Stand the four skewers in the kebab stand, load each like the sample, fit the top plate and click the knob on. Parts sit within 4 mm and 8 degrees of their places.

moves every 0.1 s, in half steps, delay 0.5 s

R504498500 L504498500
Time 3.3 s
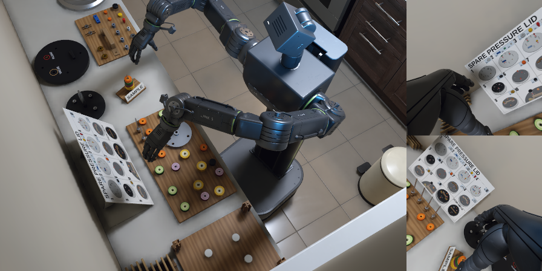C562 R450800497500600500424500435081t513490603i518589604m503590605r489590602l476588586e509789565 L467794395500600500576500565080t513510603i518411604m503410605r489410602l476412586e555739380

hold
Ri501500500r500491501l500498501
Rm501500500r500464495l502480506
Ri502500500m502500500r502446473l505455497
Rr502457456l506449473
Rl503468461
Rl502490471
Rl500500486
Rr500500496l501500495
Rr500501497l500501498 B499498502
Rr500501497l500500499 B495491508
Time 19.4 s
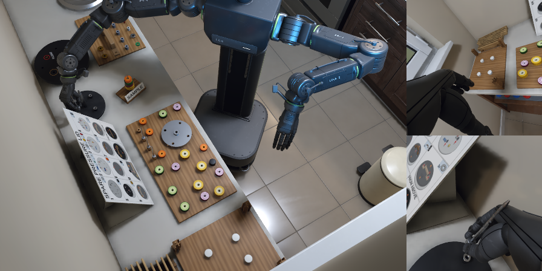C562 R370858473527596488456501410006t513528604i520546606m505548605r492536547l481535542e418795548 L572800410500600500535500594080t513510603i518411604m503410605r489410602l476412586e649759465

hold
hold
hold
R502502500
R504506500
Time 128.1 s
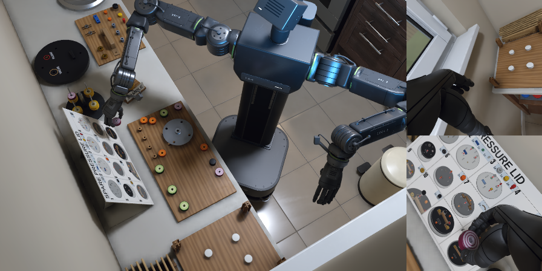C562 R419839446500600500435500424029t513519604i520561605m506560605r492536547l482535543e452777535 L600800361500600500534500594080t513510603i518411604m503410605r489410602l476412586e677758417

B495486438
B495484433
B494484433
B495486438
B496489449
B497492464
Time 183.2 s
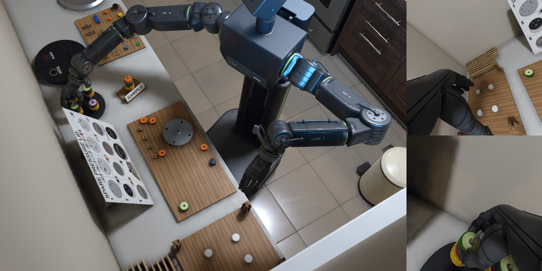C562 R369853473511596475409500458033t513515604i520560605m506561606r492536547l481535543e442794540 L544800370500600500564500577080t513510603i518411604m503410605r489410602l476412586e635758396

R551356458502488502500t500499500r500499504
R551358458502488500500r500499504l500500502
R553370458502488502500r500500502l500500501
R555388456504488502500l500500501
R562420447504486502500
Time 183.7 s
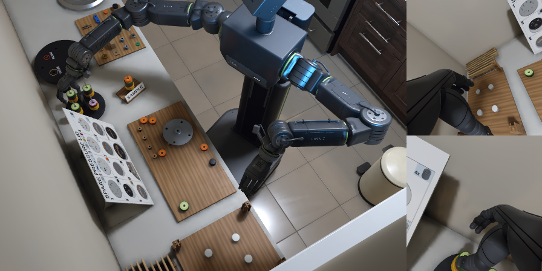C562 R375829468511597477411499455051t513507604i520571605m506571606r492535550l481535546e442785544 L544800370500600500564500577080t513510603i518411604m503410605r489410602l476412586e635758396

R574452437504482502500
R589480422504478502500e495490464
R602500413506476504500e495494460
R611518404506474504500e495498452
R615530402506474504500
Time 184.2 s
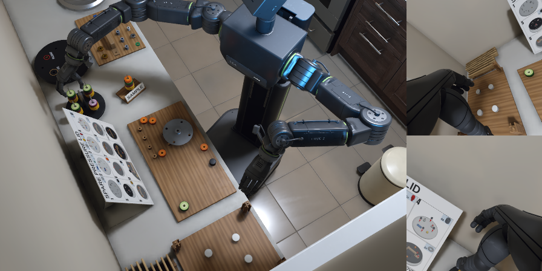C562 R384805459512597480414499448053t513506604i520572605m506572606r492534555l482533549e441779541 L544800370500600500564500577080t513510603i518411604m503410605r489410602l476412586e635758396

R613544402504474504500
R611554404504474506500
R610562406504474506500
R608568408504476504500
R608572408504476504500e506526421
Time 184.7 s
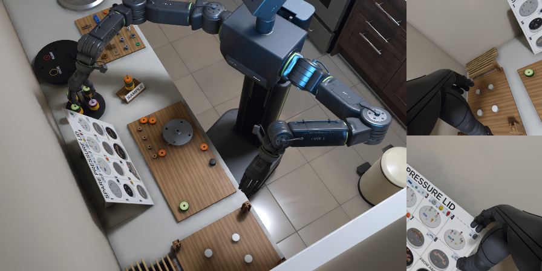C562 R402802444512598485423500436053t513506604i520572605m506572606r492534555l482533549e440778533 L545800370500600500564500577080t513510603i518411604m503410605r489410602l476412586e635758396

R606574410502476504500e510526417
R606574410502476506500e514526415
R604576412502476506500e518528415
R604576410502476506500
R604574410502476506500
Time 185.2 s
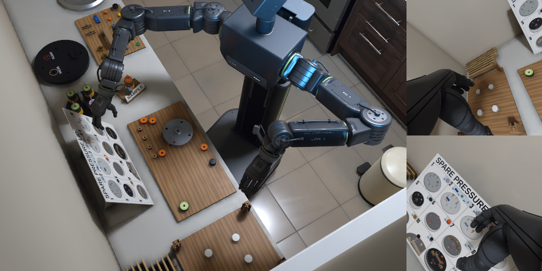C562 R422813425511599491434500425053t513506604i520572605m506572606r492534555l482533549e440782521 L545800370500600500564500577080t513510603i518411604m503410605r489410602l476412586e635758396

R604574410502476506500
R604574412502476506500
R606576412502476506500
R604574412502476506500e561534403
R604576412501476508500e571534399
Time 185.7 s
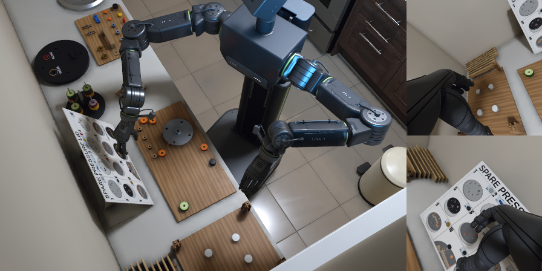C562 R442828408509599495447500415053t513506604i520572605m506572606r492534555l482533549e443788504 L545800370500600500564500577080t513510603i518411604m503410605r489410602l476412586e635758396

R604574412501476508500e579530402
R604576412501476508500
R602576413500476506500
R596580419500478506500
R585582428500480506500
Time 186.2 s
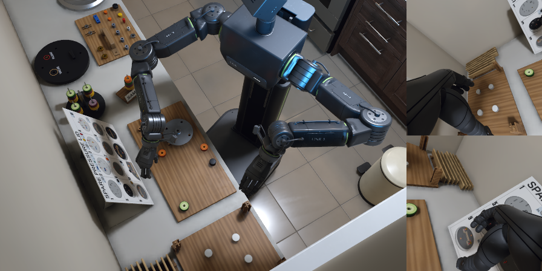C562 R462843390506600498461501408053t513506604i520572605m506572606r492534555l482533550e453795485 L545800370500600500564500577080t513510603i518411604m503410605r489410602l476412586e635758396

R563576449
R538564469498492504500
R517542489498496502500
R506522498
hold
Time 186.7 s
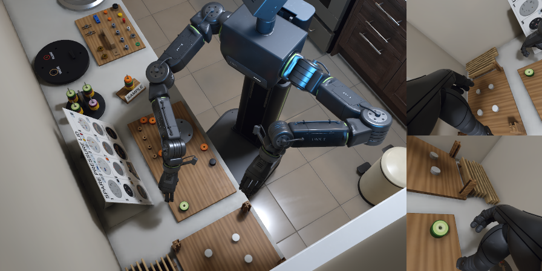C562 R481858373501600500476501403053t513506604i520572605m506572606r492534555l482533550e472802468 L545800369500600500564500577080t513510603i518411604m503410605r489410602l476412586e635758396

hold
hold
hold
hold
hold
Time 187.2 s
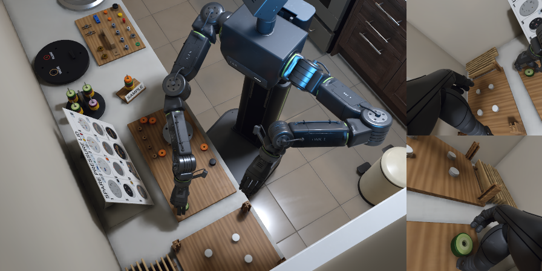C562 R487868368500600500481500402053t513506604i520572605m506572606r492534555l482533550e481805463 L545800370500600500564500577080t513510603i518411604m503410605r489410602l476412586e635758396

R498498506
hold
hold
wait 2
R502512504t500506500i500494500m500494499
R504524504t500512500i500488500m500488499
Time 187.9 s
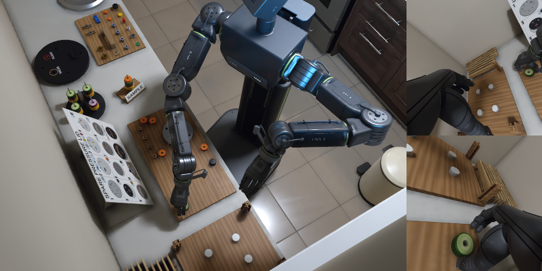C562 R487868368500600500481500402053t513506604i520572605m506572606r492534555l482533550e481806463 L545800370500600500564500577080t513510603i518411604m503410605r489410602l476412586e635758396

R504526504t500508500i500491500m500491500
R502518504t500505500i500498500m500498500
Rt500498500i500498500m500499500
Rt500501500i500499500
Rt500505499i500496499m500496499r500500499
R500496504t501511498i499494499m499494499r500500497l501500498
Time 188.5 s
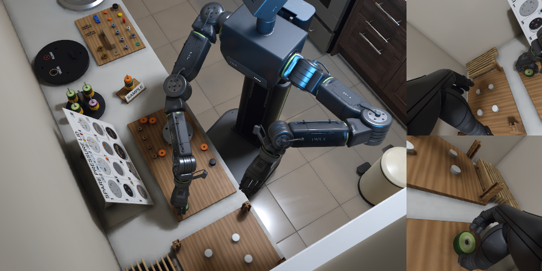C562 R487871368500600500481500402035t513515605i520563605m506562605r492534555l482533550e483807463 L545800370500600500564500577080t513510603i518411604m503410605r489410602l476412586e635758396

R498482506t501512498i499494499m499494499
R493468513i499494499m500494499
R472454534t501511498i500493499r500500498l500500498e436478529
R450446560r500500498e405474551
R426448585r500500498l500500498e385476578
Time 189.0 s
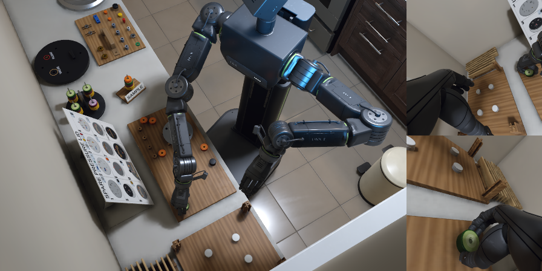C562 R488872368500600500481500402032t513516604i520561605m505561605r492534554l482533549e483807463 L545800370500600500564500577080t513510603i518411604m503410605r489410602l476412586e635758396

R411454603500502498500e382476595
R404460613i499494499r500500498l500501498e389478606
R402462617e400476611
R400464617502502498500e412476615
R400464617r500501498l500501498e424474616
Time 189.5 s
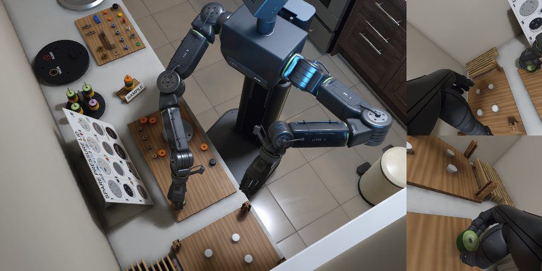C562 R482865374499600500481500402030t513517604i520560605m506559605r492534551l482533546e471804470 L545800369500600500564500577080t513510603i518411604m503410605r489410602l476412586e635758396

R400464617502502500500e434472617
R400464617500502500500e444474618
R400466617500502500500e452468618
R398466616r499501500e462470617
R398466616502504500500e470466616
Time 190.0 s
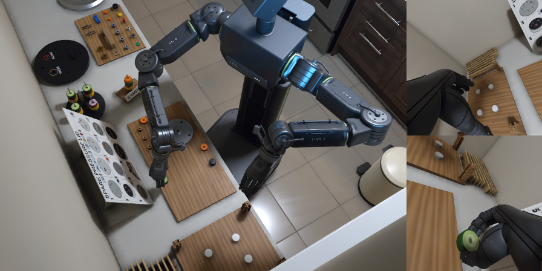C562 R463857395500600499480499402030t513517604i520560605m506559605r492534549l482535544e451800491 L545800370500600500564500577080t513510603i518411604m503410605r489410602l476412586e636758396

R398464616
R400464615
R400464615500502500500
R400464615500502500500
R402464613
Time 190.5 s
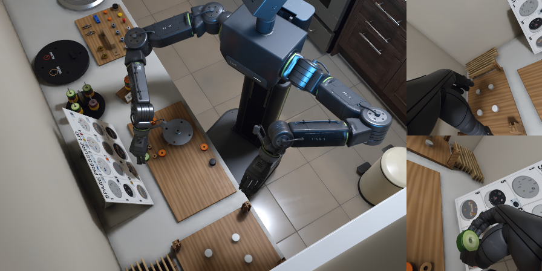C562 R444851417500600499478499402030t513517604i520560605m506559605r491535547l482535543e442794514 L545800370500600500564500577080t513510603i518411604m503410605r489410602l476412586e636758396

R402464613500504500500
R402464613
R400468613
R400470615500502500500
R400476615500502500500
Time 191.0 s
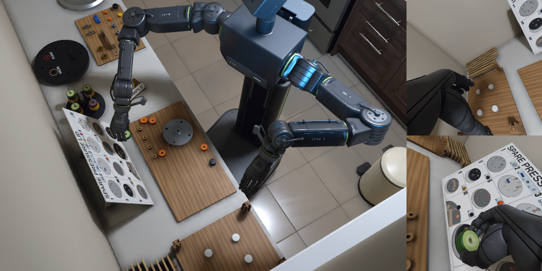C562 R424844438500600500477499403030t513517604i520560605m506559605r491535547l482535543e440789534 L545800370500600500564500577080t513510603i518411604m503410605r489410602l476412586e635758396

R400482615e513486545
R402490613500504500500e510490533
R405496607e508494522
R424500590e505496514
R443502568
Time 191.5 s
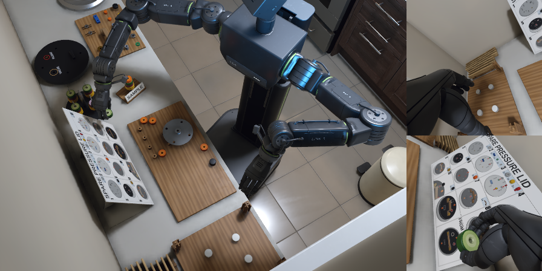C562 R405839460500600499475499403030t513517604i520560605m506559605r491535547l482535543e443786549 L545800370500600500564500577080t513510603i518411604m503410605r489410602l476412586e635758396

R467502540
hold
hold
R500498504
R502498502
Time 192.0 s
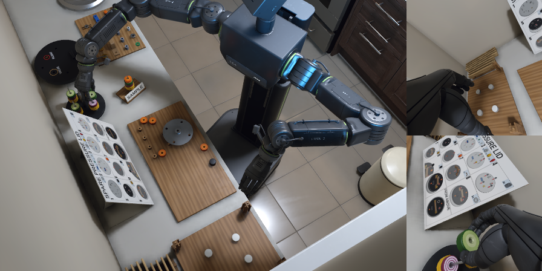C562 R388838478500600499474499404030t513517604i520560605m506559605r491535547l482535543e444785553 L544800370500600500564500577080t513510603i518411604m503410605r489410602l476412586e635758396

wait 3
R504498500
R504498498
hold
hold
R504498500
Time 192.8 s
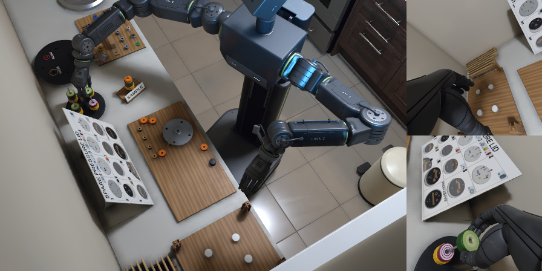C562 R386838481500600499473500404030t513517604i520560605m506559605r491535547l482535543e444785554 L544800370500600500564500577080t513510603i518411604m503410605r489410602l476412586e635758396

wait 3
R500510502
R498522502
R498536502
R500546502
R500564502
R502576502502502502500
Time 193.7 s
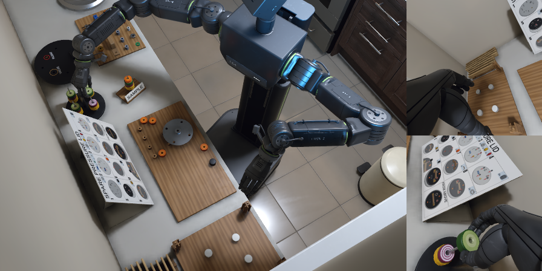C562 R386838481500600499473500404030t513517604i520560605m506559605r491535547l482535543e444785554 L544800370500600500564500577080t513510603i518411604m503410605r489410602l476412586e635758396

R502574502
R502562502
R502538502500500500500
R502520502
hold
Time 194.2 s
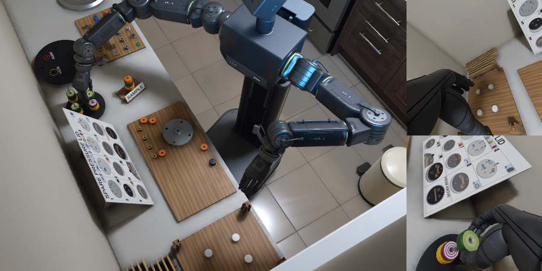C562 R386847481500600499473500404030t513517604i520560605m506559605r491535547l482535543e444788552 L544800370500600500564500577080t513510603i518411604m503410605r489410602l476412586e635758396

hold
hold
R502496500t501508499i499495499
R502492500t500503500i500498500m500499500
R502480500t500499500i500501500m500501500
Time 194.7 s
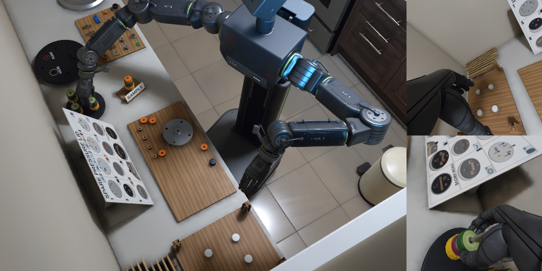C562 R386857481500600500473500404030t513517604i520560605m506559605r491535547l482535543e444791550 L544800370500600500564500577080t513510603i518411604m503410605r489410602l476412586e635758396

R504466500t500499500i500502500m500502500
R516458499t500499500i500502500m500502500
R534456496500498500500t500498500i500502500m500502500
R563472487500496500500t500495500i500506500m500506500r500500501l500499501
R593490479500492500500t500494500i500506500m500507500r500499504
R618510474500490500500t500496500r500499503l501498504
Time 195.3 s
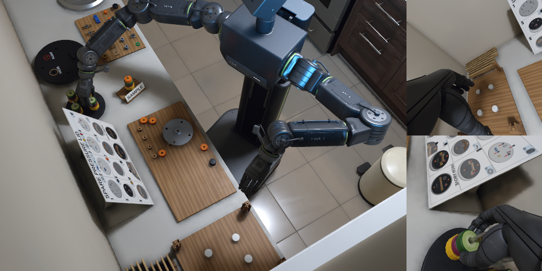C562 R386855481500600500473500404033t512515604i520562605m506561605r491535547l482535543e444790550 L544800370500600500564500577080t513510603i518411604m503410605r489410602l476412586e635758396

R634520470500490500500r500499505
R642526468500488500500l501499505
R644528468498488498500r500500504
R644530468498488498500r500500502
R646530468498488498500l500500501
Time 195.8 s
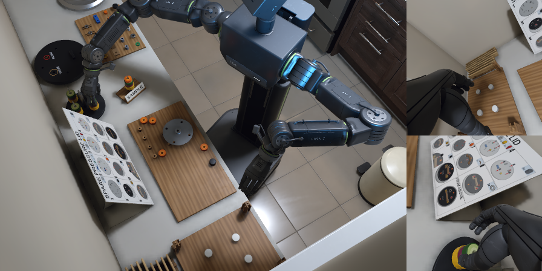C562 R397850478500600500476500403046t512510604i520568605m506568605r491534550l482534544e446787557 L544800370500600500564500577080t513510603i518411604m503410605r489410602l476412586e635758396

R646530468500490498500r500500501l500500501
R644530468500490498500e493508484
R634538468500490498500e490516479
R620546471498490498500
R589550480
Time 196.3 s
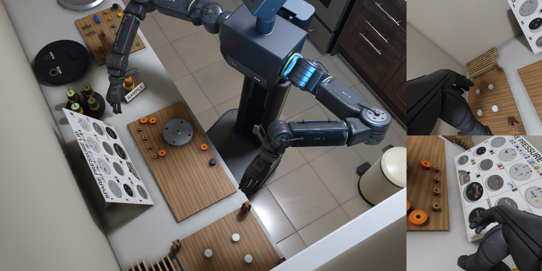C562 R424856472499600500483500401047t512509604i520568605m506569605r491534555l482533549e448787561 L545800370500600500564500577080t513510603i518411604m503410605r489410602l476412586e635758396

R557548488
R530534496500498500500
hold
hold
hold
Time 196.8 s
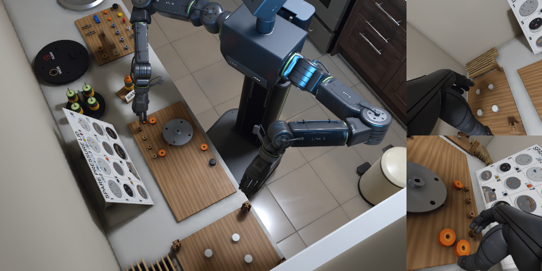C562 R448864466500600500489500401047t512509604i520568605m506569605r491534556l482533550e447790558 L545800370500600500564500577080t513510603i518411604m503410605r489410602l476412586e635758396

hold
hold
hold
hold
R500500502
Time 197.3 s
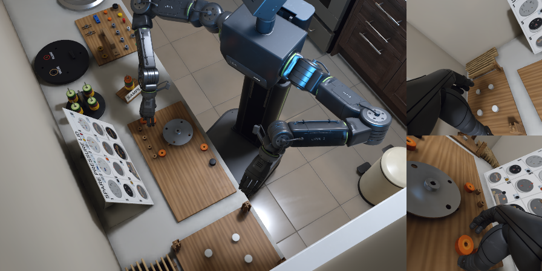C562 R452868465500600500490500401047t512509604i520568605m506569605r491534556l482533550e446792556 L545800370500600500564500577080t513510603i518411604m503410605r489410602l476412586e635758396

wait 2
R498514502t500503500i499497500m500497500
R498526502t500509500i499491500m500492500
R498528500t500506500i500494500m500494500
R500520500t501506500i500498500m500498500r500500499
Rt500501500i500498500m500498500r501500500
Rt500504500i500495500m500495500
Rt500504500
R502496502t500505500m500496500
R500482502t500504499m500499499
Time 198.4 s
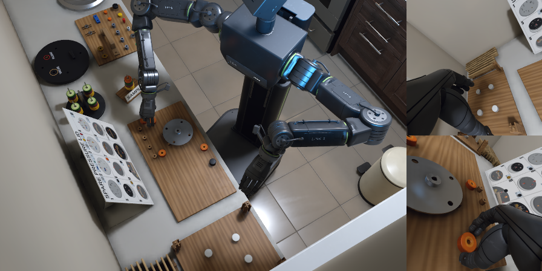C562 R451872465500600500490500401034t512516605i520562605m506562605r491534556l482533550e446794555 L545800370500600500564500577080t513510603i518411604m503410605r489410602l476412586e635758396

R492462505500502500500t501508498i499496499m500497499r499500498l500500498
R467440510500508500500t501510497i499495498m499496498l501500498
R437422519498518498500t501511497i499493498m499494498r500500497
R406420529500526500500t501511498l501500498
R382424534500534500500r500500498
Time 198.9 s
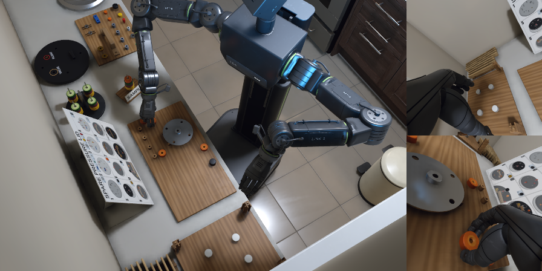C562 R451872465500600500490500401027t513519605i520559606m506559606r492534556l482533550e446794555 L545800370500600500564500577080t513510603i518411604m503410605r489410602l476412586e635758396

R370430537500536500500r500500498l500500498
R364434540500538500500r500500498l500500498
R362436540500540500500r500500498
R362436540500540500500t500512497r500500498l500500498
R360438540500540500500
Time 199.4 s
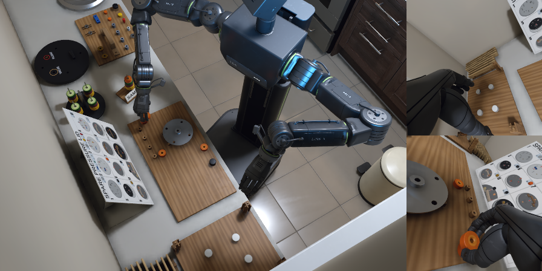C562 R441861468500600500481500402025t513520604i520558605m505558605r492534553l483533547e448788561 L545800370500600500564500577080t513510603i518411604m503410605r489410602l476412586e635758396

R361440542500540502500r500501498l500501499
R359446542500540502500
R357454542500542502500
R355464542500542502500e479500459
R353474543500542502500r499501499l500501499
